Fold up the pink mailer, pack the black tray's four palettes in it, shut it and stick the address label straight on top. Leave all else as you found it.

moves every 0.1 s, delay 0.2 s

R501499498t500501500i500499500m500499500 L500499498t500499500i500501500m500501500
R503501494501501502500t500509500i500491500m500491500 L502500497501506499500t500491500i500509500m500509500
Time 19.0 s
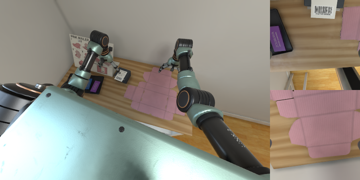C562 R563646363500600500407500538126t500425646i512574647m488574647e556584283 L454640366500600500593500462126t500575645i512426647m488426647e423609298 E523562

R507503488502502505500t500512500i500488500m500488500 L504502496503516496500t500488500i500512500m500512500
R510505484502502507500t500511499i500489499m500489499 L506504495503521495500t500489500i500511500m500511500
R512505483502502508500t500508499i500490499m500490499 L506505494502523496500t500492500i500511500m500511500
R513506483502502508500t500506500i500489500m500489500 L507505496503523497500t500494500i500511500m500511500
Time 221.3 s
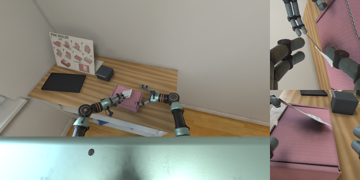C559 R508659334410531530527485595110t500436645i512563646m488563647e562625238 L479651321576540551464592483030t500524646i512477647m488477647e432621212 E500560

L504498500502505507500
L504498500502505507500
L504498500503506507500
L504499500502506507500t500499500
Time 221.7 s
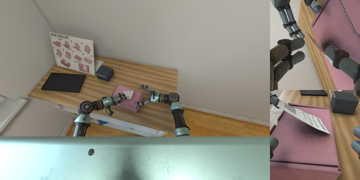C559 R508659334410531530527485595110t500436645i512563646m488563647e562625238 L480650322575546547454588488030t500524646i512477647m488477647e434621214 E500560

hold
L500499500501501501500
hold
L500499499
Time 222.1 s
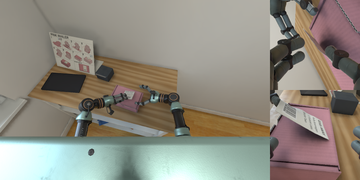C559 R508659334410531530527485595110t500436645i512563646m488563647e562625238 L481651322575551543446584493030t500524646i512477647m488477647e437622217 E500560

hold
L500500499501501500500
L500501498504502500500
L499503498506504500500
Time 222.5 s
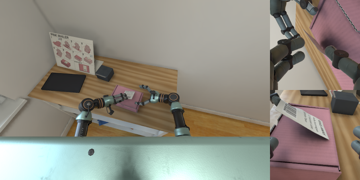C559 R508659334410531530527485595110t500436645i512563646m488563647e562625238 L481651322575551543446584494030t500524646i512477647m488477647e437622217 E500560

L498504497507505499500
L498503498508505499500t500501500
L499504498507504499500
L499504498507504499500
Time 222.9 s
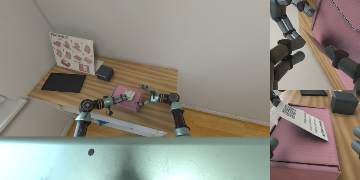C559 R508659334410531530527485595110t500436645i512563646m488563647e562625238 L481652321578547542447585505030t500524646i512477647m488477647e435622217 E500560

L498506497505503499500
L498507498504502500500t500500499
L499508498504502500500
L500506499503502499500
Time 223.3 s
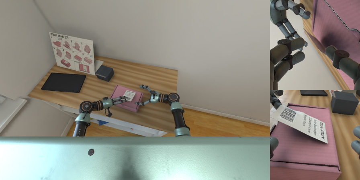C559 R508659334410531530527485595110t500436645i512563646m488563647e562625238 L480655321580542542448584516030t500524645i512477647m488477647e432622217 E500560

L500503499
hold
Lt500500501
hold
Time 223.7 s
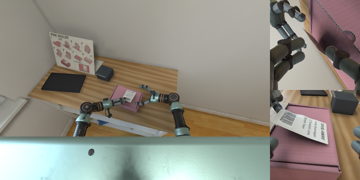C559 R508659334410531530527485595110t500436645i512563646m488563647e562625238 L480657321582540542449584519030t500524645i512477647m488477647e432622217 E500560

R501499503
R504498517
R507497530
R507497535500501500500
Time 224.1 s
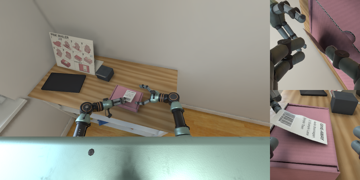C559 R508659335410531530527485595110t500436645i512563646m488563647e562625239 L480657321581540542449584519030t500524646i512477647m488477647e432622217 E500560

R503497532
R492498524 Lt500499500
R481499517
R475500514
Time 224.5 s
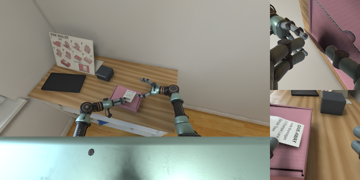C559 R509658350410531531527485595110t500436645i512563646m488563647e563623252 L480657320581540542449584519030t500524646i512477647m488477647e432622217 E500560

R476502511
R484507507 L500500500498500501500
R493510503 L501501500497500501500
R498509500 L501500500498500501500
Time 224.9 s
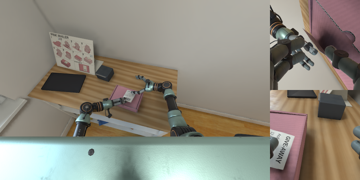C559 R500659356410531531527485595110t500436645i512563646m488563647e557621260 L480657320581540542449584518030t500523646i512477647m488477647e432622217 E500560

R500509499 L501500499498500501500t500501500
R500509498 L501499499498500501500
R500508499 L500500500497500501500
R500509499 L500500500497500501500
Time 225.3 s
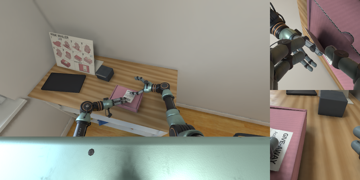C559 R498663356410531531527485595110t500436645i512563646m488563647e555620262 L480657321581543540448584515030t500524646i512477647m488477647e432622218 E500560

R501511499 L500500500498500501500
R501511499
L500500501
hold
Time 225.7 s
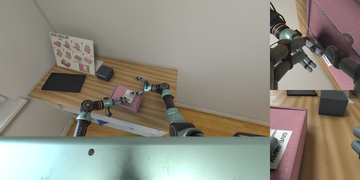C559 R498664357409529530527487595111t500436645i512563646m488563647e555620265 L480658321580546539446584512030t500524646i512477647m488477647e432622220 E500560

hold
hold
hold
hold
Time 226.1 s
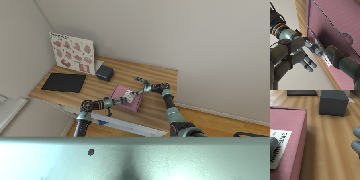C559 R498665357409529530527489595111t500435645i512563646m488563647e555619266 L480658321580546539446584512030t500524646i512477647m488477647e433623220 E500560

L499500501
Rt500501501
hold
hold
